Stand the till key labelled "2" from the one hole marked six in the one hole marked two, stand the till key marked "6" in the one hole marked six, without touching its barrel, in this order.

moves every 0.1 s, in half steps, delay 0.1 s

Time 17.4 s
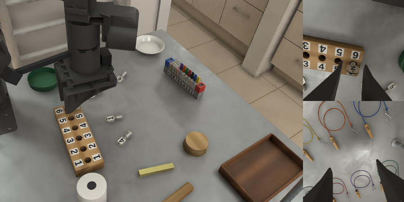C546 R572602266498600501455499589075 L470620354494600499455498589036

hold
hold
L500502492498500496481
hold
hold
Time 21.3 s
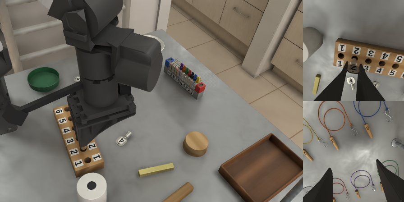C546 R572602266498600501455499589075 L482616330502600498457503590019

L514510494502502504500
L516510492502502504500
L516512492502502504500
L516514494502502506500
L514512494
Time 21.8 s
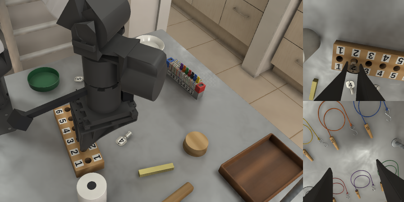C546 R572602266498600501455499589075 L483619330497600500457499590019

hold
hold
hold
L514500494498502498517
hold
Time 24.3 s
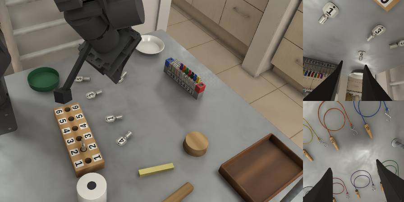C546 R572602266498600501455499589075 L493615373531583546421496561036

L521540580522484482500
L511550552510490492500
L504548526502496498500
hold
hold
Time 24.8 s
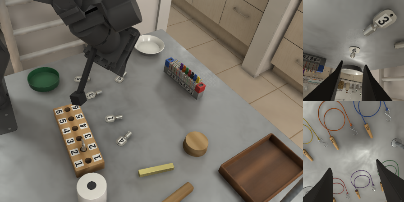C546 R572602266498600501455499589075 L495621384532577555416497553036

hold
hold
L510518504498502498500
L518528508498504494500
L522540514
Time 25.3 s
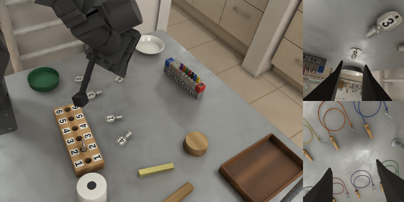C546 R572602266498600501455499589075 L496622385534576555416498554036

L518550516500502496500
L508548512500502500500
L498542506498502502500
L494530504498502502500
hold
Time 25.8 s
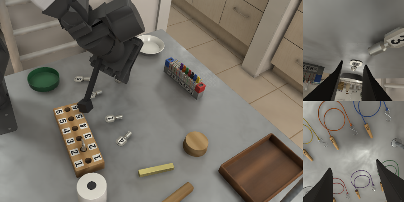C546 R572602266498600501455499589075 L498629386534576555416499554036

hold
L504496510504498496500
L508480518508496492500
L504488518508496496500
L496502516508496500500
L492508514506496502500
L492512512
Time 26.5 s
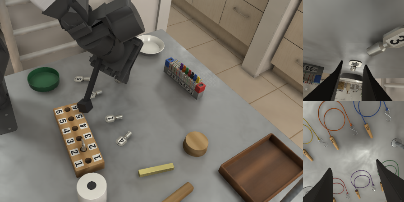C546 R572602266498600501455499589075 L498628387534576556416498554036

L490512510504498504500
hold
hold
hold
L490512508504498504481
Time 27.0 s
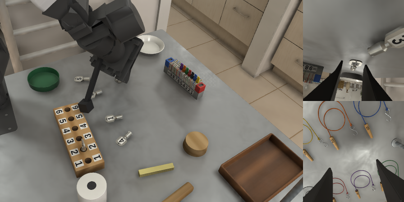C546 R572602266498600501455499589075 L498629387534575556416498554036

hold
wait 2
L488508506502498504500
L482492498498498508497
L478470488492500510500
L478442476482498508500
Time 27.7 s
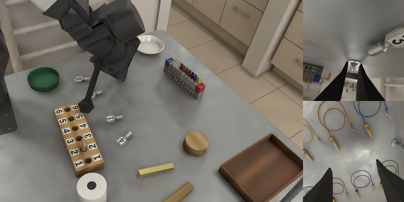C546 R572602266498600501455499589075 L498629387534575557415498553019

L483418464470496505500
L493412458462494499500
L487428456454492503500
L469464453448490515500
L453492447444490525500
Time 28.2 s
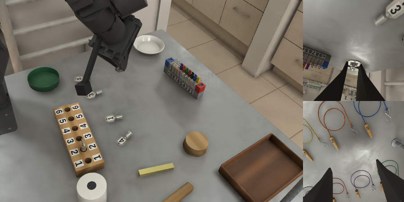C546 R572602266498600501455499589075 L497616383533582546415505552019

L449500445442490527500
L453500443442490525500
L457494443444490523500
L461486443444490519500
L465482445446494517500
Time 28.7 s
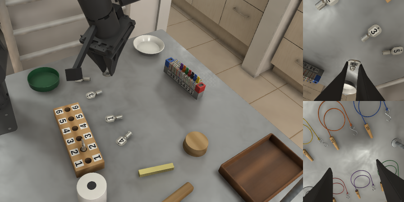C546 R572602266498600501455499589075 L489616376518596520411507546019

L465478447446496517500
L467476451446496517500
L469474451444496515500
L473474450444496515500
L475474450444496513500
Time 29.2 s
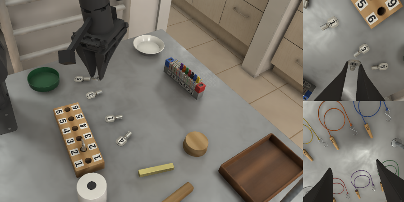C546 R572602266498600501455499589075 L485614370510599496409511539019

L477474448444496513500
L477474448444496513500
L471476448444494515500
L467478447442494517500
L467478449442492517500
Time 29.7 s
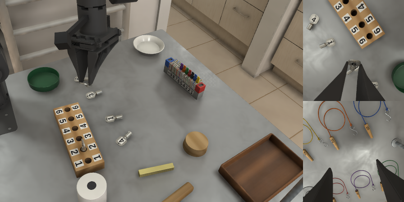C546 R572602266498600501455499589075 L480612363501595469406512532019

L469478451442492515500
L471482454446492513500
L475486458450492513500
L479498464456492511500
L484512472464494509500
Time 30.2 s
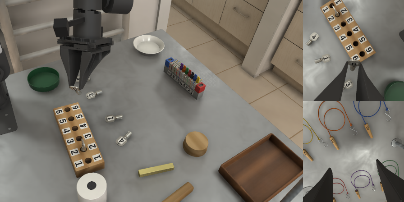C546 R572602266498600501455499589075 L476610357497584445404512524019

L486522478470494511500
L486526482476496512500
L492524488480498510500
L498520492486498508500
hold
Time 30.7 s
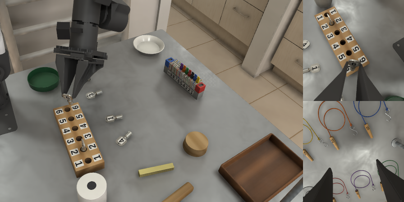C546 R572602266498600501455499589075 L473613354490574433402506521019

L502510496
hold
hold
L492508492502510502500
L484510488508520504500
L484510486510522506500
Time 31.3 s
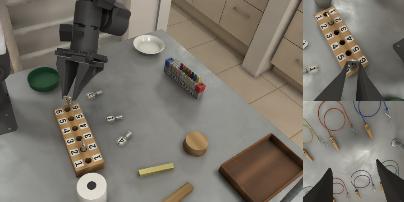C546 R572602266498600501455499589075 L473614354489573433402505521019

hold
L492506496506508502500
L500502500502500500500
L502500502
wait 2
L502504502498500502500
L504508504498500504500
L506512504496500508500
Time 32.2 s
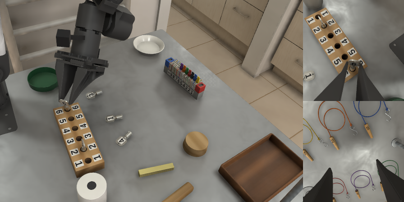C546 R572602266498600501455499589075 L472615352483575436404503528019

L506514504494500508500
L508512504496500506500
hold
hold
hold
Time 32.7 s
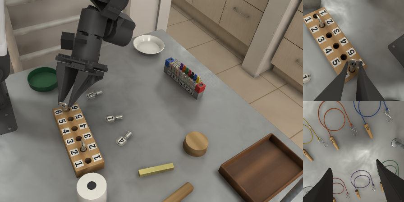C546 R572602266498600501455499589075 L471616351480572433404499528019

L510502510502498498496
L508502512500496500509
L510500514500494500500
L510500514500494498500
L512496514502494496509
L512492514504494492500
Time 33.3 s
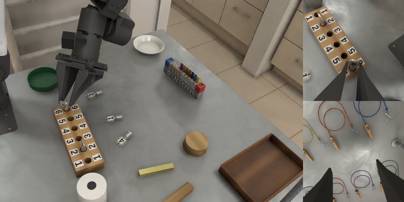C546 R572602266498600501455499589075 L472616352481571433404499526020

L512492514506496492509
L512490512
hold
hold
hold
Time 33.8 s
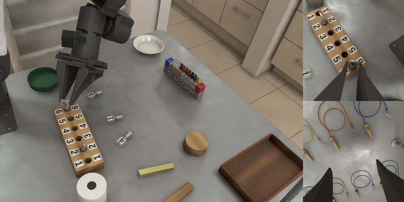C546 R572602266498600501455499589075 L472616353482572433403500525020

L508502506500498500500
L506510502496500506500
L506516504494500510500
L506520504492500512500
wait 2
L508508506500500500509
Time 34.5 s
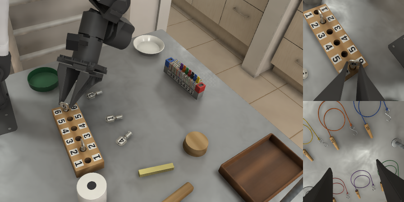C546 R572602266498600501455499589075 L472618352478568430403495525020

hold
hold
hold
hold
L508508506502500498514
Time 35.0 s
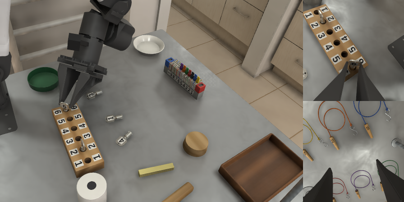C546 R572602266498600501455499589075 L472618352477568430403494525020

hold
hold
hold
L502500506
L490488504504502496500
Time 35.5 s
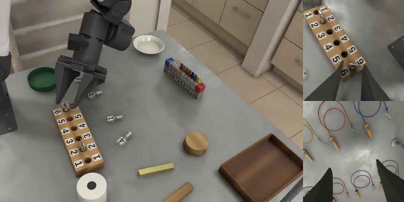C546 R572602266498600501455499589075 L472618352477568430403494525034

L484474502506500492500
L484460504512500486500
L488446510516498478500
L494436514522498472500
L498434518523496468500
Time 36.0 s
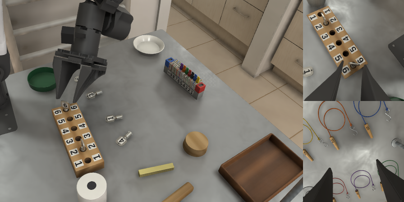C546 R572602266498600501455499589075 L472613354486575435403503524034

L500434518523496468500
L500438518523496468500
L500444516522498472500
L498454514518498478500
L498464512514500484500
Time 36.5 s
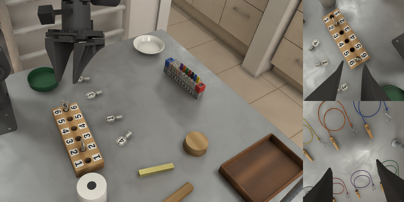C546 R572602266498600501455499589075 L472604356503583444404518522034

L500476512510500490500
hold
L500488510
hold
hold
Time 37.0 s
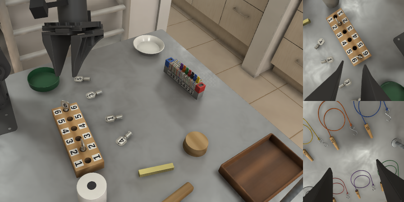C546 R572602266498600501455499589075 L472601356507584447405521522034

hold
hold
hold
hold
hold
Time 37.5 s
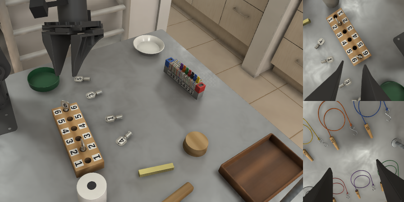C546 R572602266498600501455499589075 L472601356507584447405521522034

L500492508
done
